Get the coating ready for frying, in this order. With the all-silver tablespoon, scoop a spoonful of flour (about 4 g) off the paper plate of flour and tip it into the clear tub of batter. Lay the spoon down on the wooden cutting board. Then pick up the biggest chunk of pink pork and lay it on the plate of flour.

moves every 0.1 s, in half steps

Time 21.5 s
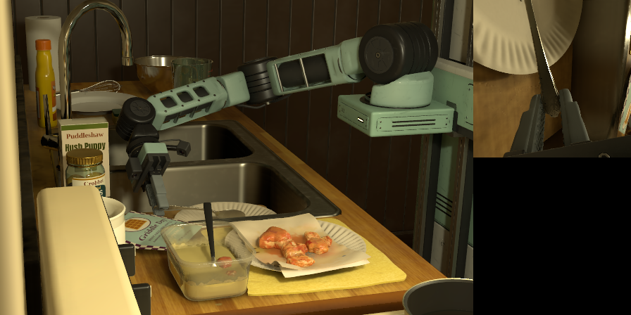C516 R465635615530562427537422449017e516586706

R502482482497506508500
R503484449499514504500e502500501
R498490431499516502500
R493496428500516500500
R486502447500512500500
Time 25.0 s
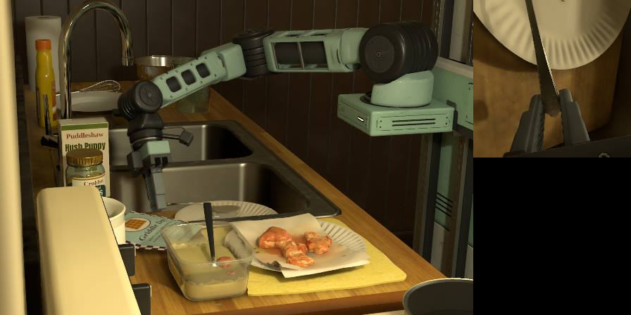C516 R463639625521586453544449426017e513569708

R498500513518502502500e488470492
R498498513512502501500
R499496512511502502500
R502498508517502504500
R501502503524502507500
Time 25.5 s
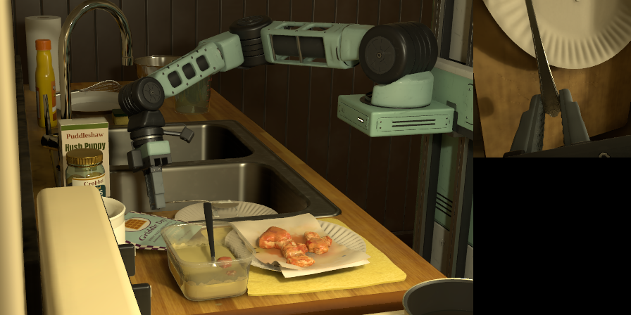C516 R462639628517593466543462418017e511562706

R500502500532502507500
R500502500533502508500e470456463
R502502501533502508500
R502502501535502509500
R501492498537502510500
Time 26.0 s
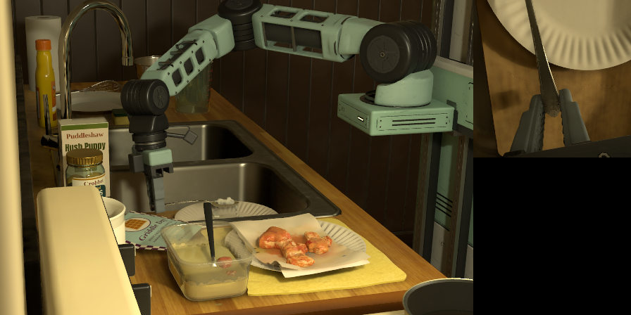C516 R462640628510599493544489411017e504551697

R502482494535502509500
R502478494530502509500e476460450
R503480495523502506500e483476462
R502488497512502503500
hold
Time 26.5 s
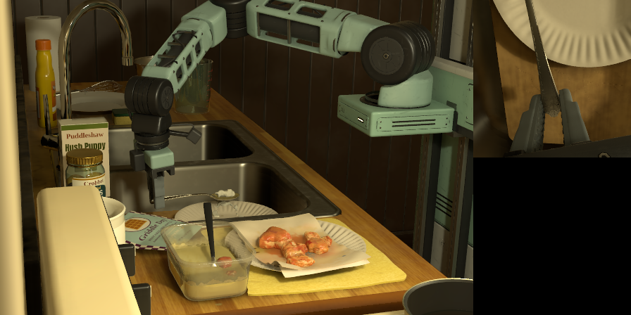C516 R462637627504599512542509410017e499543687

R503498499
hold
hold
hold
hold
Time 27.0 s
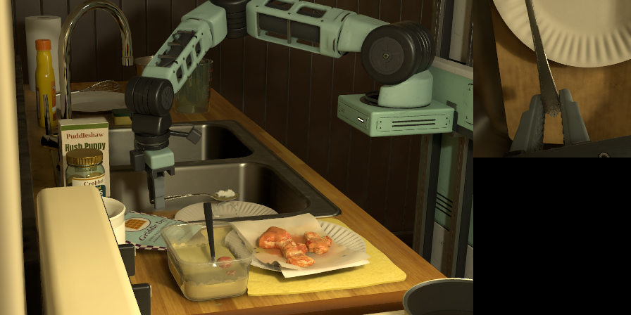C516 R462637627504599512542509410017e499543687

hold
hold
hold
hold
R507472497499502497500
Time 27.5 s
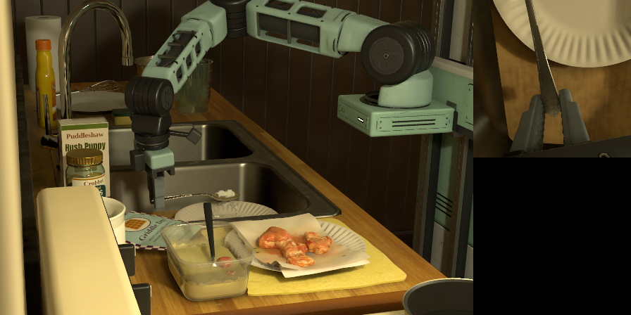C516 R462637627504599512542509410017e499543687

R513442495496506495500
R520410489494512491500e517456511
R522398481492518490500e520454513
R520400463492528490500e511456495
R518414442495540494500e500460478
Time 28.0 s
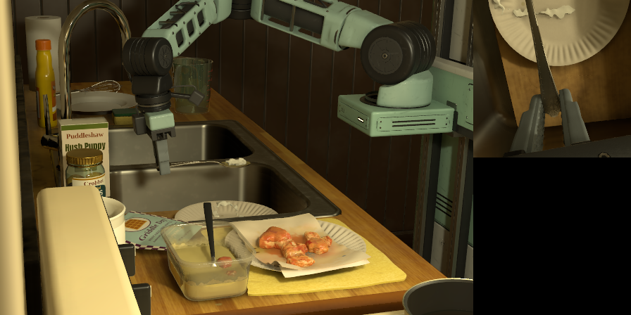C516 R466615622512599505528501404017e502533689

R513436424496548495500
R511454416499550497500
R509466412499552497500e482478444
R509468409500552500500e482482444
R507468411498552499500e486482447
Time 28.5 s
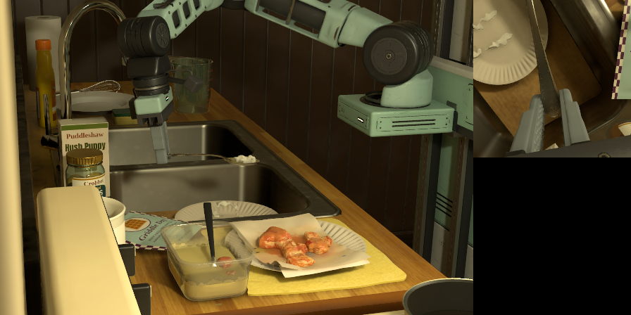C516 R467606604515599499489501401017e499526677

R506468410498554499500e488478443
R506470410499552502500e490478440
R503474403499552504500e490478433
R498480392499550509500e491478421
R489488384497548512500e491480410
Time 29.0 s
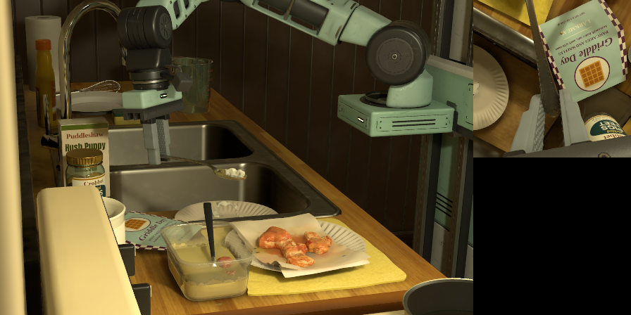C516 R467600578509599492444498417017e496520660

R484496381498544518500e493486403
R482498384497540522500e497486401
R483496397495530528500e506480410
R488488414495522535500e517466425
R496476446496506545500e531444451
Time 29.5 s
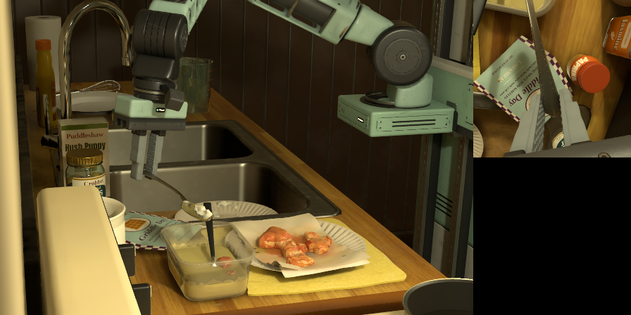C516 R463599553484598489426481436017e496516638

R502464472497496554500e544426472
R505456489499488558500e552420480
R508454491502486557500e553428476
R512454486505484557500e551440467
R516452480508482556500e547452459
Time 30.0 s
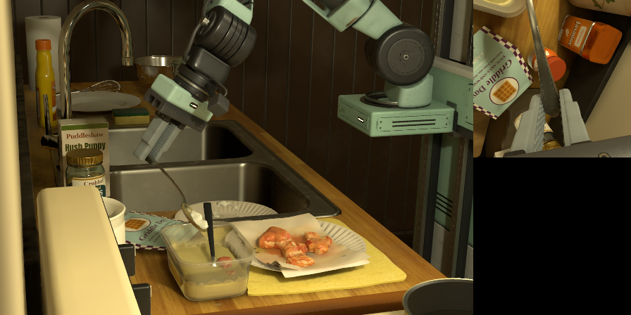C516 R464590549446583487446454430017e508499631

R521450473513480552500e541464453
R524448468516478552500e538472448
R526448465518478551500e534480446
R528448463518478551500e529486447
R530452460520474550500e527492450
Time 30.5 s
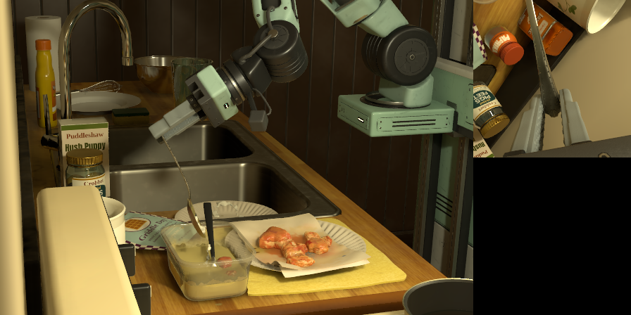C516 R470576541416551482487449415017e517492618

R534458458522472546500e523496455
R536464454522468542500
R535468452522466542500
R534472453522466539500
R534476458520470535500
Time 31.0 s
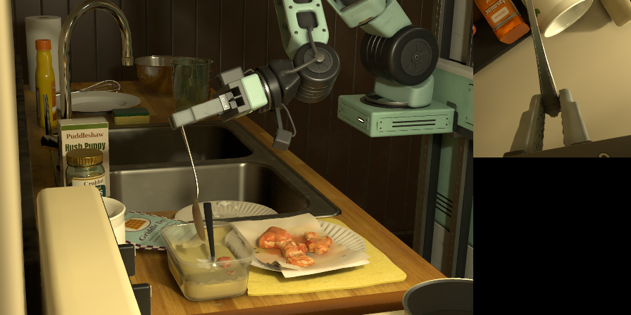C516 R478569530410525465527468409017e522492609

R527480468515478527500
R520486477509484518500
R510492490506492509500
R505496496
R503498499
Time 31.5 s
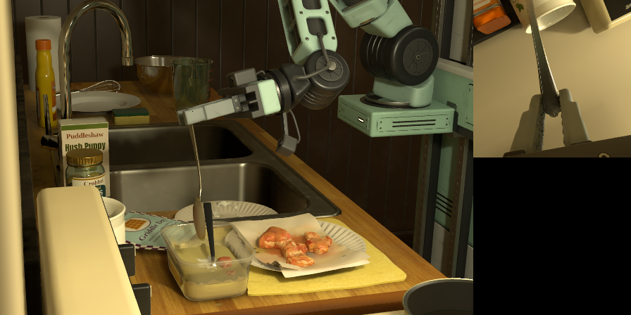C516 R481566526411518458538477410017e524492606

hold
hold
hold
hold
R501498503
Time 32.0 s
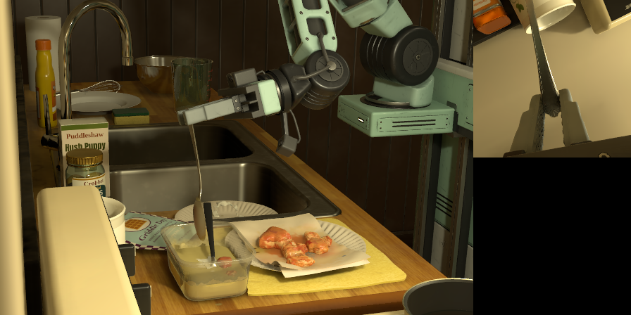C516 R481567526411518458538477410017e524492606

hold
hold
hold
hold
R497498508496506495500
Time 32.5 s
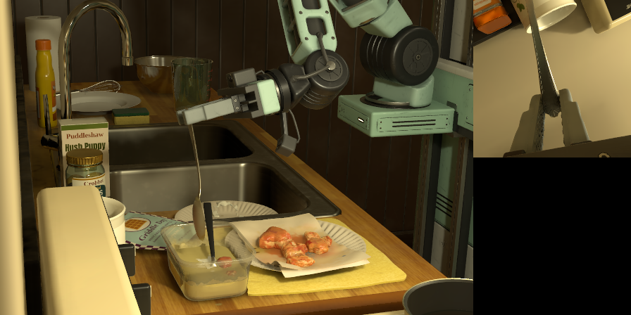C516 R481567526411518458538477410017e523492606

R490500518495512487500
R483502532490522476500
R475502544486530467500
R468504554484538460500
R468504558482542456500
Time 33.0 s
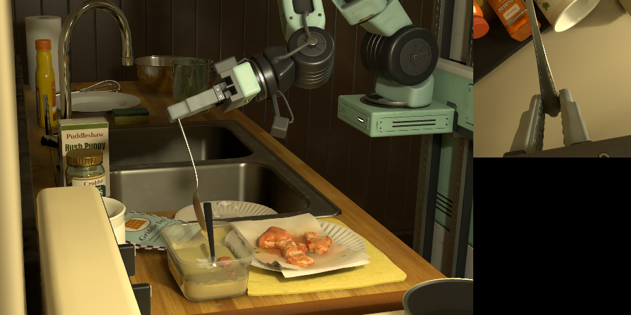C516 R475568535410537476509462408017e524489611

R468504561479544452500
R469506564480542450500
R465518576484536448500
R463528591488528446500e483492582
R460540608489518444500e476498602
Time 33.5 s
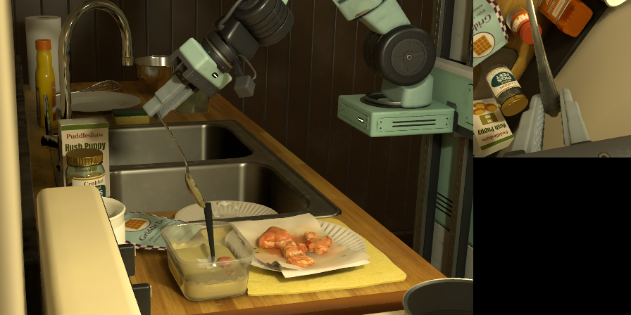C516 R466572554429571494463457418017e522485626

R459546617492508444500e472508616
R461548621492504444500e465524619
R460548623493502442500e456544622
R463548622492502444500e450564623
R466550617492498448500e451578619
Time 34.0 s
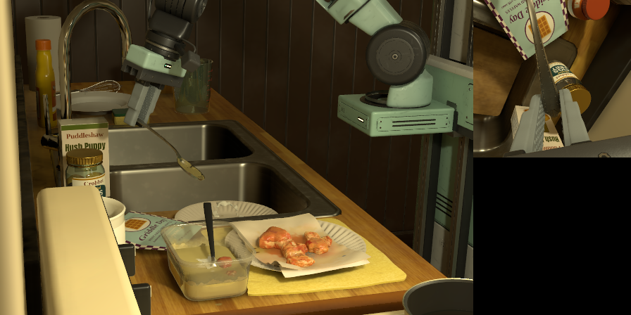C516 R456584584469595490444474422017e513493654

R478556604489482463500e463580618
R488564586484466482500e479580616
R501570563477452501500
R510568546474446514500
R517564536471442521500
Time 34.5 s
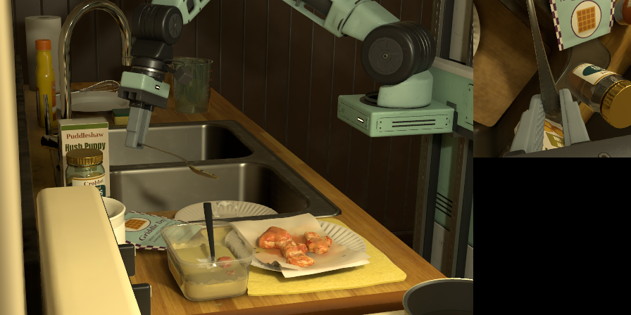C516 R454600601483593468471464411017e509512683

R518562534470442523500e515612617
R519564532469444520500e519638614
R517564528468446519500e524660603
R514566519467454514500e525672580
R509566508467462506500e522672553
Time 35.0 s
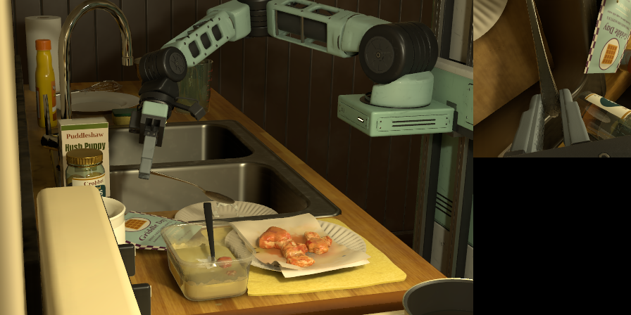C516 R457617608491578438516439422017e513545708

R502566497466470501500e516664523
R500562493468474497500e512652501
R501548491475482498500
R502534494482486498500
R502516497
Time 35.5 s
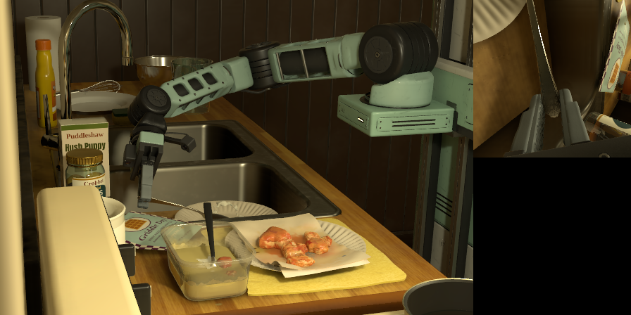C516 R457629607504562422527424441017e517577710

hold
R501498498500500500500
hold
hold
R503510499
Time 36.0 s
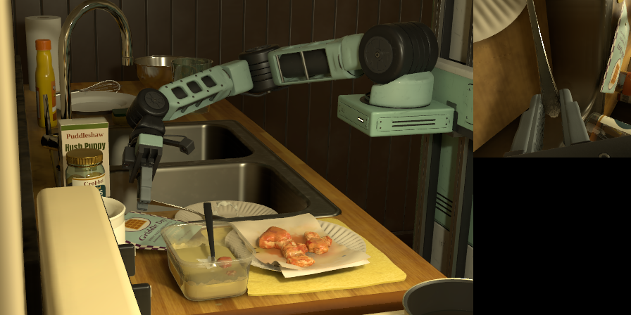C516 R457629607505562421527423442017e517579709

R503522502501498498500
R503530502
R503526502501498498500
R503516502
R502506504500498500500
